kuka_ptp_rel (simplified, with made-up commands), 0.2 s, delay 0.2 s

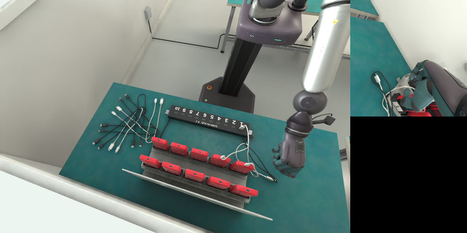R joints -19 53 -10 79 -45 4 37, 732 125 153, 20 -22 -95, 94 32 12, 13, tips 17 27 106, 17 67 108, 7 43 74, -10 40 66, -22 39 60. Torso joints 746. Base. Camera 931 -154 754, -42 -18 -89, -29 95 -6

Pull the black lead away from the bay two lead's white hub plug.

PTP_REL {A1 -0.52, A2 2.02, A3 -0.16, A4 -1.62, A5 3.97, A6 0.68, A7 4.60}
GRIP(13.7)
